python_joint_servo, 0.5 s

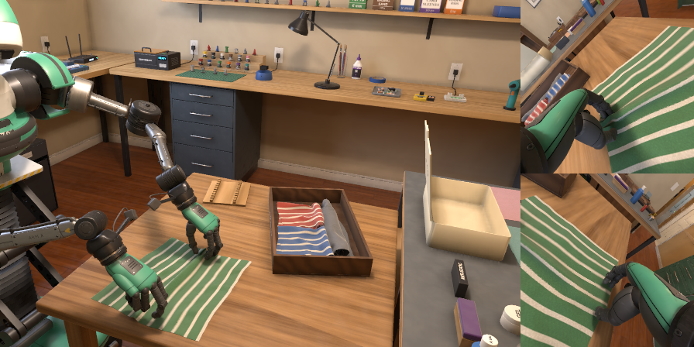R joints 50 15 -40 75 17 -68 31, 649 -96 768, 0 0 -100, 100 6 0, 46, tips 15 16 124, 24 78 125, 6 77 125, -10 40 66, -22 39 60. L joints 74 35 -83 78 41 -54 57, 645 149 757, 0 -1 -100, -100 -1 0, 26, tips 15 -25 124, 23 -66 125, 6 -68 125, -10 -41 65, -21 -39 59. Torso joints 214. Base. Camera 1146 -629 1425, -36 83 -42, 91 42 4
right.servo_j([0.877, 0.268, -0.697, 1.316, 0.302, -1.190, 0.545])
right.gripper.move(0.046)
right.move_thumb(0.015, 0.016, 0.124)
right.move_index(0.024, 0.078, 0.125)
right.move_middle(0.006, 0.077, 0.125)
right.move_ring(-0.010, 0.040, 0.066)
right.move_little(-0.022, 0.039, 0.060)
left.servo_j([1.297, 0.617, -1.448, 1.369, 0.713, -0.943, 0.997])
left.gripper.move(0.026)
left.move_thumb(0.015, -0.025, 0.124)
left.move_index(0.023, -0.066, 0.125)
left.move_middle(0.006, -0.068, 0.125)
left.move_ring(-0.010, -0.041, 0.065)
left.move_little(-0.021, -0.039, 0.059)
torso.move(0.214)
base.move(0.000, 0.000, 0.000)

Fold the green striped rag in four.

right.move_index(0.024, 0.077, 0.125)
right.move_ring(-0.010, 0.041, 0.066)
right.move_little(-0.021, 0.039, 0.060)
left.servo_j([1.292, 0.589, -1.447, 1.354, 0.697, -0.950, 1.011])
left.gripper.move(0.035)
left.move_thumb(0.015, -0.021, 0.124)
left.move_index(0.023, -0.072, 0.125)
left.move_middle(0.006, -0.072, 0.125)
left.move_ring(-0.010, -0.041, 0.066)
